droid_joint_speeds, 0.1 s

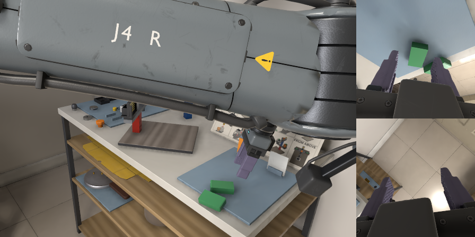R joints -33 12 8 119 -21 -52 24, 349 -310 278, 53 0 -85, 0 -100 0, 80. L joints -2 -3 -20 66 11 -81 0, 298 125 85, -27 6 -96, -18 -98 -1, 56. Torso joints 761. Base. Camera 39 -520 511, 11 91 -39, 99 -10 4

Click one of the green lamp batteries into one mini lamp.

[0.00, 0.00, 0.00, 0.00, -0.01, 0.00, 0.00, 0.14, 0.16, -0.09, 0.02, -0.38, -0.04, 0.12, 0.02, 0.40, 0.000, 0.000, 0.000, 0.00]
